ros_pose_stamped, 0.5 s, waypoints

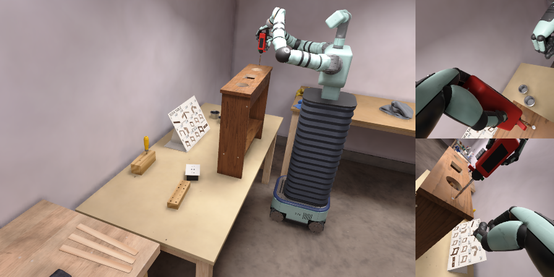R 488 -62 1347, 13 24 -96, 46 85 28, 0, tips 29 54 86, 17 35 54, 5 34 53. L 476 120 1455, 4 -8 -100, -93 37 -6, 35, tips 21 -15 105, 16 -64 105, 3 -61 105. Base. Camera 114 2157 1787, 29 -83 -47, -93 -35 4
right_pose: {position: {x: 0.4885, y: -0.0625, z: 1.3469}, orientation: {x: 0.242, y: 0.960, z: 0.136, w: 0.034}}
right_gripper: {position: 0.0000}
right_thumb: {thumb_x: 0.0290, thumb_y: 0.0541, thumb_z: 0.0857}
right_index: {index_x: 0.0174, index_y: 0.0352, index_z: 0.0536}
right_middle: {middle_x: 0.0046, middle_y: 0.0339, middle_z: 0.0533}
left_pose: {position: {x: 0.4764, y: 0.1204, z: 1.4554}, orientation: {x: 0.560, y: -0.827, z: 0.043, w: 0.008}}
left_gripper: {position: 0.0348}
left_thumb: {thumb_x: 0.0211, thumb_y: -0.0150, thumb_z: 0.1045}
left_index: {index_x: 0.0164, index_y: -0.0640, index_z: 0.1049}
left_middle: {middle_x: 0.0029, middle_y: -0.0609, middle_z: 0.1052}
base: {forward: 0.0000, left: 0.0000, turn_left: 0.000}

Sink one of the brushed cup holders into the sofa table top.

right_pose: {position: {x: 0.4874, y: -0.0626, z: 1.3474}, orientation: {x: 0.242, y: 0.960, z: 0.136, w: 0.034}}
right_thumb: {thumb_x: 0.0290, thumb_y: 0.0547, thumb_z: 0.0852}
right_index: {index_x: 0.0174, index_y: 0.0351, index_z: 0.0536}
right_middle: {middle_x: 0.0046, middle_y: 0.0334, middle_z: 0.0538}
left_pose: {position: {x: 0.4752, y: 0.1198, z: 1.4960}, orientation: {x: 0.557, y: -0.830, z: 0.045, w: 0.004}}
left_gripper: {position: 0.0198}
left_thumb: {thumb_x: 0.0223, thumb_y: -0.0421, thumb_z: 0.0966}
left_index: {index_x: 0.0169, index_y: -0.0494, index_z: 0.1019}
left_middle: {middle_x: 0.0039, middle_y: -0.0517, middle_z: 0.1021}
base: {forward: 0.0001, left: -0.0002, turn_left: 0.000}
